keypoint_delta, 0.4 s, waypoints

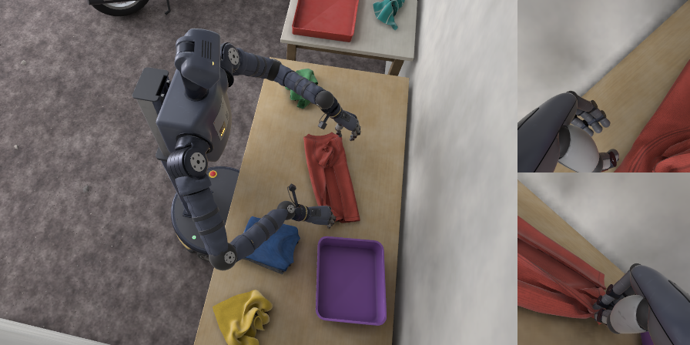R 245 1578 584, 41 91 1, 91 -41 1, 0, tips 13 41 125, 21 50 126, 2 49 125, -13 47 122, -28 49 110. L 338 1501 926, 8 100 -3, -94 9 33, 33, tips 15 -23 124, 21 -71 126, 4 -70 125, -12 -71 122, -27 -73 109. Base. Camera 2382, -2 89 45, 100 2 0

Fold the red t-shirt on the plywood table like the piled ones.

R488484501499501498499501499t506537480i497478490m503490495r500500500l500500500 L500500500504500499496500502t500500500i500500500m500500500r500501500l500500500 B500500500
